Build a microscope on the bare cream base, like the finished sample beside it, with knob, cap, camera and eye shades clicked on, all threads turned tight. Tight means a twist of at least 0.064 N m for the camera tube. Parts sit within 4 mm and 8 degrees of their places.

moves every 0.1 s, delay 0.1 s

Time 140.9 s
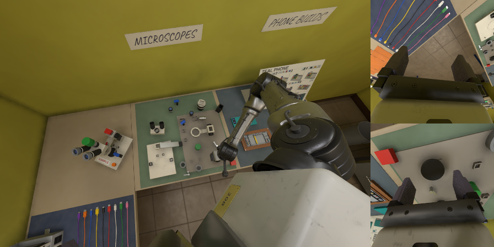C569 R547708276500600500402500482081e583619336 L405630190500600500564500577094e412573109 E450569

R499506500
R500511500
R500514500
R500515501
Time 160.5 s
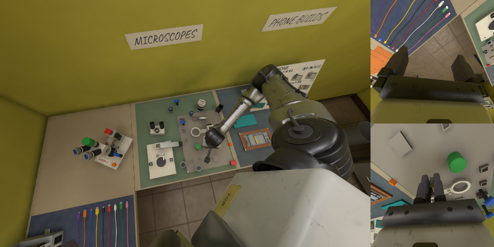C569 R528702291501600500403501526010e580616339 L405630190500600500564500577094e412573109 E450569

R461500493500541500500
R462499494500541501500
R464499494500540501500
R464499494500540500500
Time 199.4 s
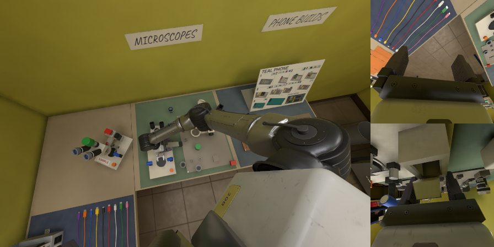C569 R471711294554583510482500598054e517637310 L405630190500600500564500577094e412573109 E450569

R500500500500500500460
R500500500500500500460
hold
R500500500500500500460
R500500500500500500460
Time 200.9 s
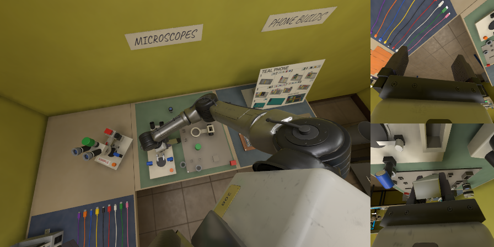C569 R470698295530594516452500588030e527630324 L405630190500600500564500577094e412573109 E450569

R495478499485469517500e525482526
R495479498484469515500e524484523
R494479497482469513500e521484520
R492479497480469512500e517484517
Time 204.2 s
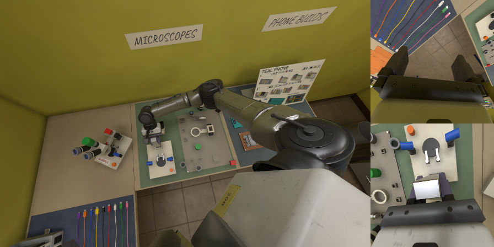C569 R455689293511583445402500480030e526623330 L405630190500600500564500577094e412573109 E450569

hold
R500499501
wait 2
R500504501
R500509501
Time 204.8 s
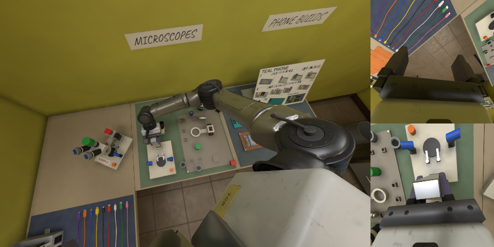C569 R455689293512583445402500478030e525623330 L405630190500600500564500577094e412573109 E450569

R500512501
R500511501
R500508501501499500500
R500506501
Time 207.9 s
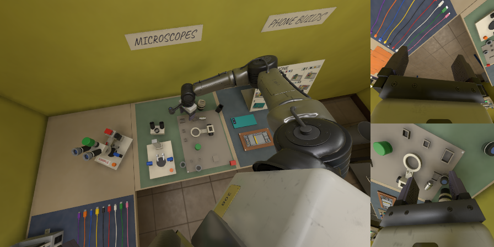C569 R506690340502599483443515581065e579605345 L405631190500600500564500577094e412573109 E450569

R559510535502537482500
R558509535500536482500
R558510534498534484500
R556511533496532486500
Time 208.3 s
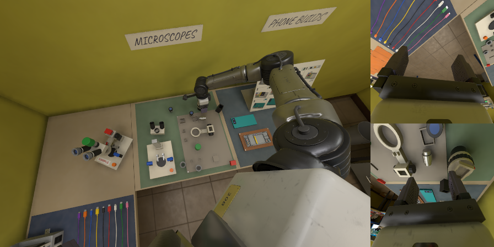C569 R531694355517596480498521598065e587601344 L405630190500600500564500577094e412573109 E450569

R552515529496527488500
R543519523496522491500
R528523512497515494500
R515523504498509496500
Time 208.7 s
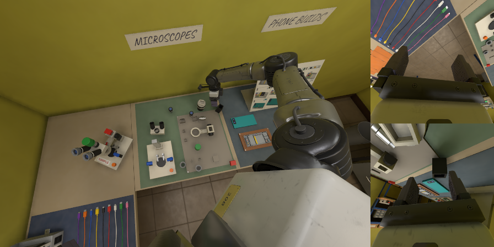C569 R552701366522591466538524589065e587604342 L405630190500600500564500577094e412573109 E450569

R505516500499504498500
hold
hold
hold
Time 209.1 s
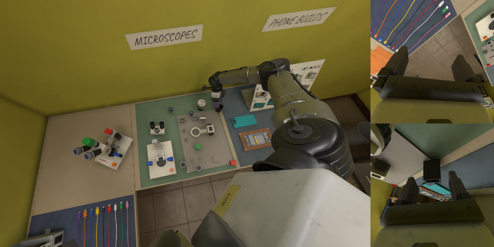C569 R554706367522590463543524587065e585607342 L405630190500600500564500577094e412573109 E450569

R500504497501500501500
R501509494502500501500
R504516492
R505520492
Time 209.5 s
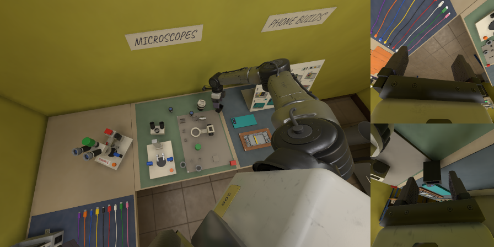C569 R554709365522591465543523587065e585609341 L405631190500600500564500577094e412573109 E450569

R504519492
R503515494
R502508497e497502500
hold
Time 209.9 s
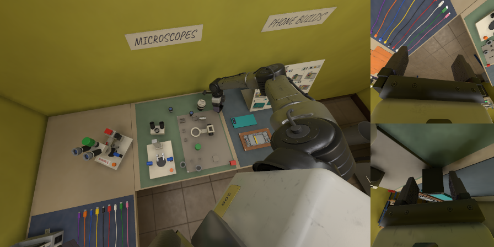C569 R556715362522591465543523587065e584612340 L405630190500600500564500577094e412573109 E450569

hold
hold
R500500500500500500460
R500500500500500500460
R500500500500500500460
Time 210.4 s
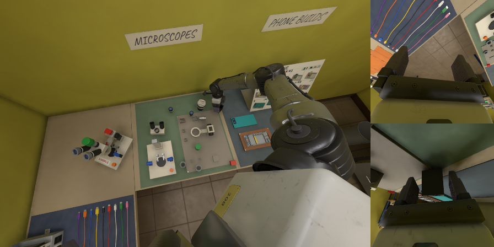C569 R556716362522591465543523587065e584612340 L405630190500600500564500577094e412573109 E450569

hold
R500500500500500500460
R500500500500500500460
R500500500500500500490
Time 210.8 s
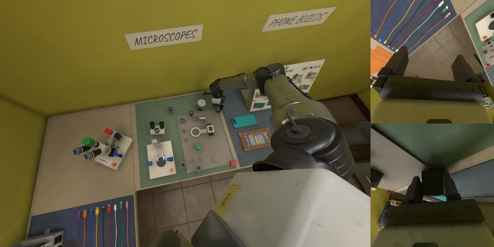C569 R556716362522591465543523587041e584612340 L405630190500600500564500577094e412573109 E450569

R500500500500500500490
R500500500500500500490
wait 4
R498484499500501500500
R493469496500502499500
R479465488501505498500
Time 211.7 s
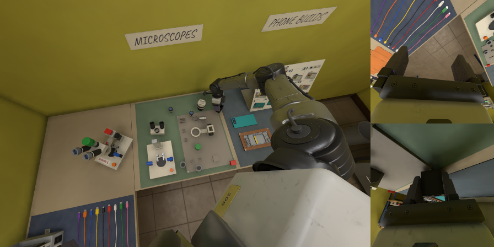C569 R556714362521591465544523587040e585610340 L405630190500600500564500577094e412573110 E450569

R463472476501508498500
R453477469501509498500
R452479468500510497500
R453479469500512497500
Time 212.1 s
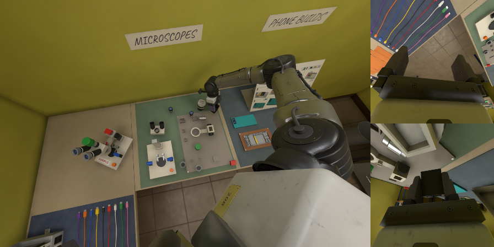C569 R540700352520591465554519582040e586604343 L405630190500600500564500577094e412573109 E450569

R453480469500512497500e482502505
R453480468500512496500
R452480468500513496500
R453480469500514496500
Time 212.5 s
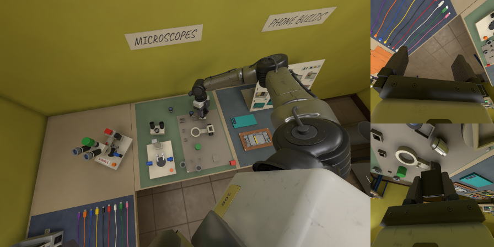C569 R520691338519590462569516571040e578606345 L405630190500600500564500577094e412573109 E450569

R453480469500514496500
R453480469500514496500
R452480469499514496500
R453480469499513496500e465506500
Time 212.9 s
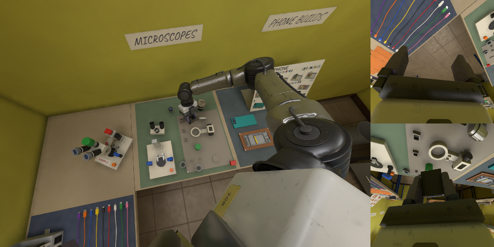C569 R500682325516590458583511555040e566610345 L405630190500600500564500577094e412573109 E450569

R453480469499513496500
R453479469499513496500
R453479468499512497500
R453480468499511497500
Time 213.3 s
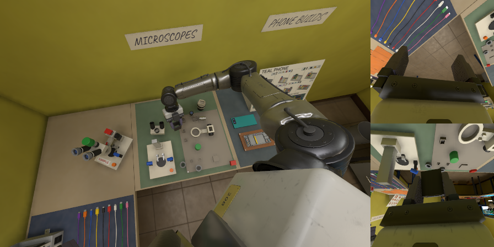C569 R479674312513588454592506539040e550613343 L405630190500600500564500577094e412573109 E450569

R453482469499511497500
R454488471499509498500
R460496474499508498500e462504487
R473508482499506499500
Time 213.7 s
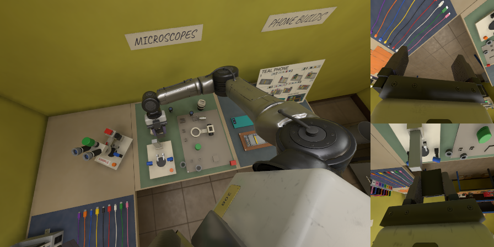C569 R460667299510587452597503525040e532615338 L405630190500600500564500577094e412573109 E450569

R487516491
R497514497499501500500
R500506499500501500500
hold
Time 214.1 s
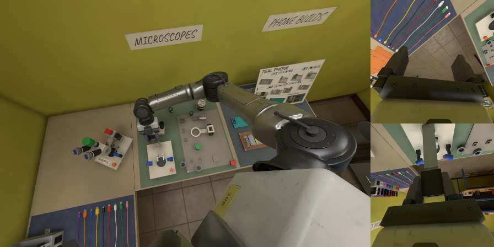C569 R455672295509586450598502520040e529618335 L405630190500600500564500577094e412573109 E450569

hold
R501502501501500499500
R501504501
R500505501501501499500
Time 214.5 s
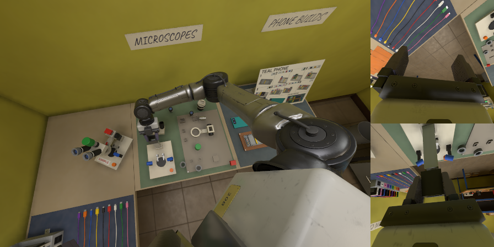C569 R455673295509587451598501520040e529618335 L405630190500600500564500577094e412573109 E450569

R500505500
R500504500
R500504500
hold
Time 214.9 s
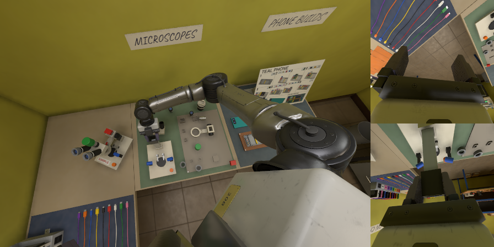C569 R455675295509587452598501519040e529619335 L405630190500600500564500577094e412573109 E450569

hold
R500500500
hold
R500501500
R500507500
R500514500
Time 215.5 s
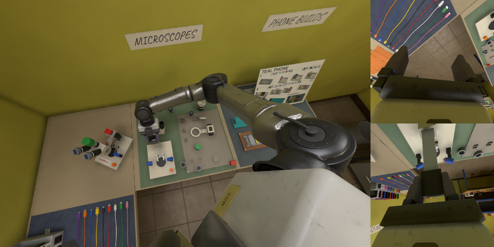C569 R455676295509587452598501519040e529619334 L405630190500600500564500577094e412573109 E450569

R500523500
R500529500
R500532500
R500532500
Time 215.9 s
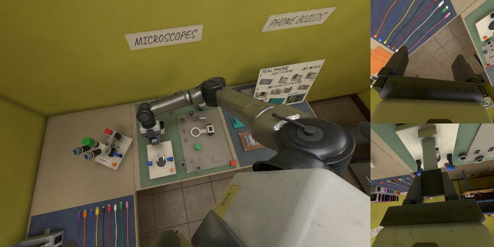C569 R455684295509587452598500519040e528622332 L405630190500600500564500577094e412573109 E450569

R500530501
R500528500
R500523500
R500518500
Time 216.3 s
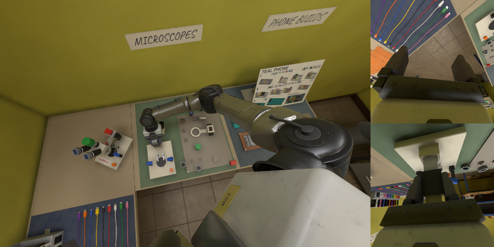C569 R455699295509587452598500519040e526629325 L405630190500600500564500577094e412573109 E450569

R500512501
R500509501
R500507500
R500506500
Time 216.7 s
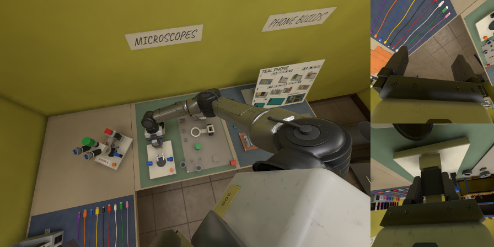C569 R455704295509587452598501519040e525630323 L405630190500600500564500577094e412573109 E450569

hold
hold
R500502500500500501524
hold
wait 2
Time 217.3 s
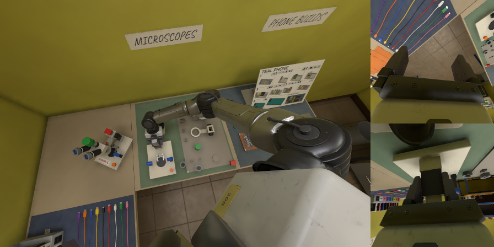C569 R455705295509587451598501519040e524630323 L405630190500600500564500577094e412573109 E450569

hold
hold
hold
hold
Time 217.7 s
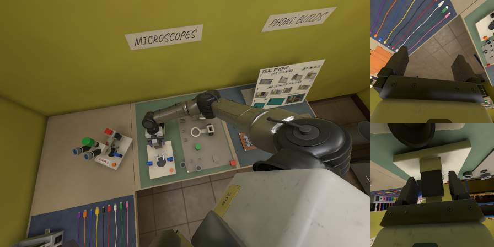C569 R455705295509587452598501519064e525631323 L405630190500600500564500577094e412573109 E450569

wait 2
R499485509e500490511
R499471520501500500500
R510473536504500500500
R525485545506500501500
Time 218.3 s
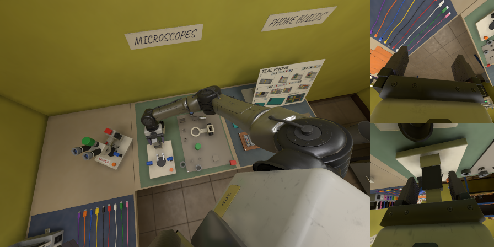C569 R455698301508588453598501519064e528625329 L405630190500600500564500577094e412573109 E450569

R538497550508501501500
R543503549509501501500
R549505540510501502500e547486519
R556506529510501502500e553485517
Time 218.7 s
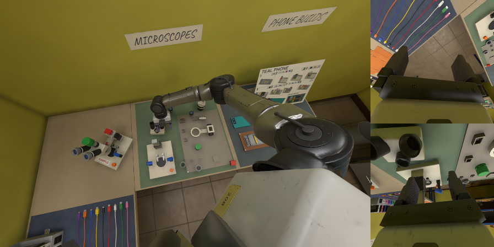C569 R471696321506593464598500518064e545620338 L405630190500600500564500577094e412573109 E450569

R563507515511502501500
R564507504511502501500
R564505496511501502500
R564505493511501502500
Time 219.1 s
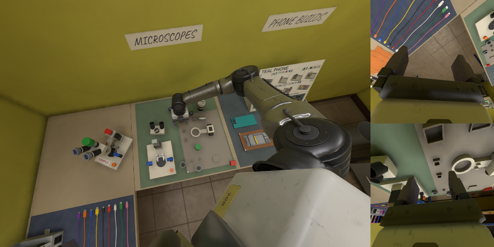C569 R497699327503598479599500516064e570614342 L405630190500600500564500577094e412573109 E450569

R564505492510501501500
R562506492509501501500
R557506493508501501500
R551507494506501500500
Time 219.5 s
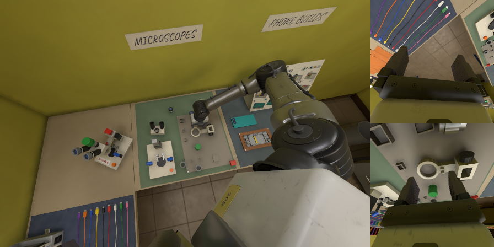C569 R524701323500600494599500515064e590607340 L405630190500600500564500577094e412573109 E450569

R538509495504501500500e520489496
R525511496503500500500e510495498
R512508498
hold
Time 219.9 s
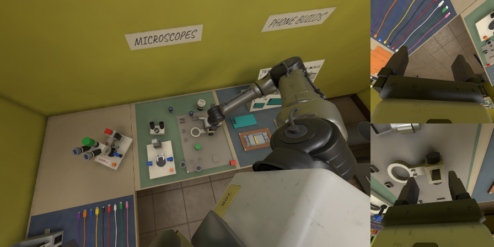C569 R538705321500600500599500514064e596604339 L405630190500600500564500577094e412573109 E450569

hold
hold
R500505500
R500512500
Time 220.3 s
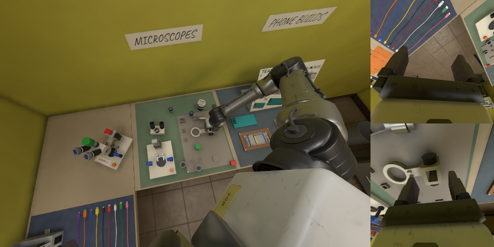C569 R539705321500600500599500514064e596604339 L405630190500600500564500577094e412573109 E450569

R499517500
R499519500
R500517500
R501513500
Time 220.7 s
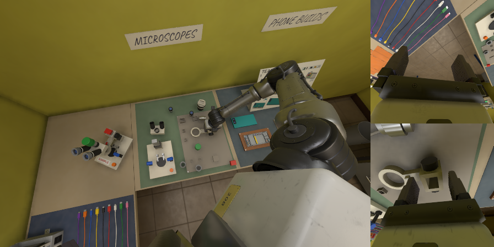C569 R538713321500600500599500514064e594609337 L405630190500600500564500577094e412573109 E450569

R500507500
hold
R500500500
hold
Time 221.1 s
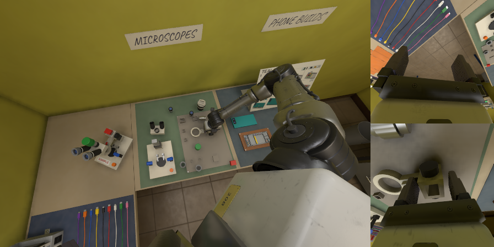C569 R539715321500600500599500514064e593610337 L405630190500600500564500577094e412573109 E450569

R500500500500501500460
R500500500500501500460
R500500500500500500460
hold
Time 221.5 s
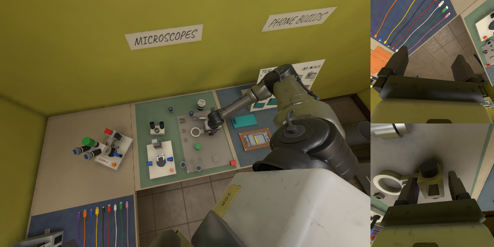C569 R539715321500600500599500513064e593610337 L405630190500600500564500577094e412573109 E450569

hold
R500500500500500500460
R500500500500500500460
R500500500500500500460
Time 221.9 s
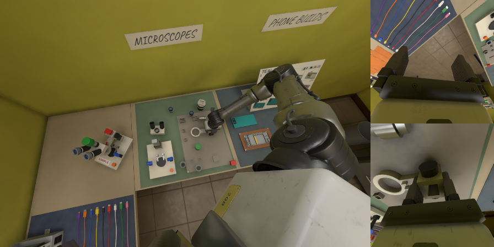C569 R539715321500600500599500513041e593610337 L405630190500600500564500577094e412573109 E450569

hold
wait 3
R496482499500497500500
R490466497500493500500
R473461493500487501500
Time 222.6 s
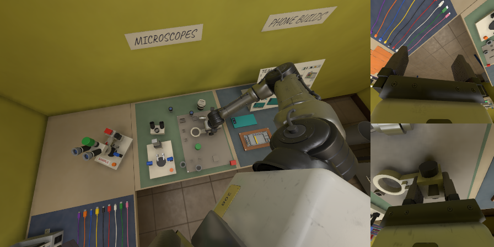C569 R537708321500600500598500518040e594607338 L405630190500600500564500577094e412573109 E450569

R456465486500480500500
R445468481500474500500e466507510
R444470481500471500500
R446471483500468501500
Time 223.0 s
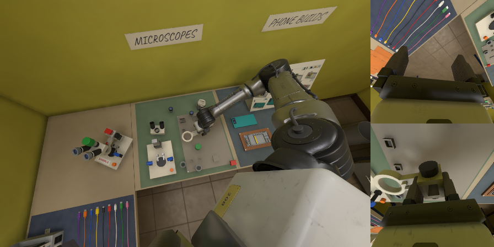C569 R517695314501600501586499551040e582609342 L405630190500600500564500577094e412573109 E450569

R446471482499467501500
R445471482499466500500
R444471482500466500500e444500505
R445471483500466500500e443497503
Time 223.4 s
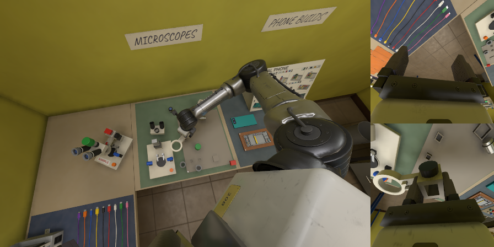C569 R493683306501600500550499586040e561611344 L405630190500600500564500577094e412573110 E450569

R446471483500467501500e443494500
R446471482499469501500e443492497
R446472482499471500500e443490494
R447477482500474500500e445491490
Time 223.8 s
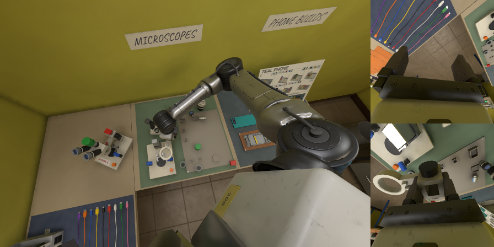C569 R470671299501600500506500600040e536608343 L405630190500600500564500577094e412573109 E450569

R451486484500479501500e451493487
R466502488500485501500
R482514494500491500500
R495513498499496500500
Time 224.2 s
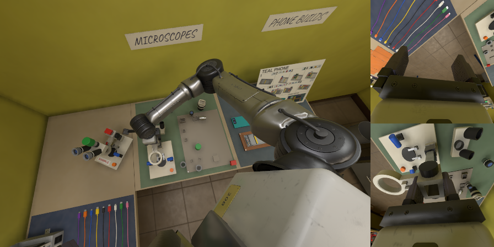C569 R455670293500600501482499598040e521607338 L405630190500600500564500577094e412573109 E450569

hold
R500499501
R500499500500500500500
hold
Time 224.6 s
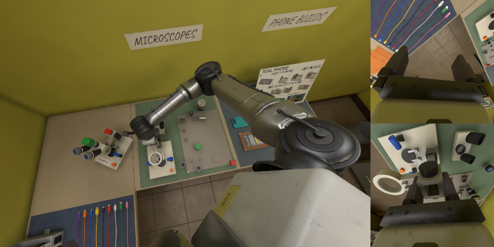C569 R455672293500600500481500598040e521608338 L405630190500600500564500577094e412573109 E450569

R500501499
R499503500500499499500
R499504500
R499504500
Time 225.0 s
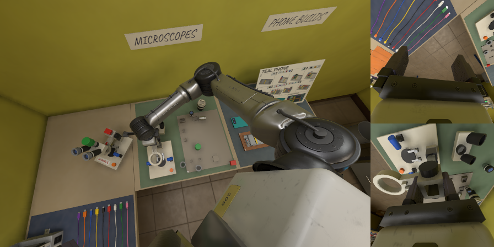C569 R455673293501600500480500598040e521609337 L405630190500600500564500577094e412573109 E450569

R500504500
R500503500
R500501500
R500500500
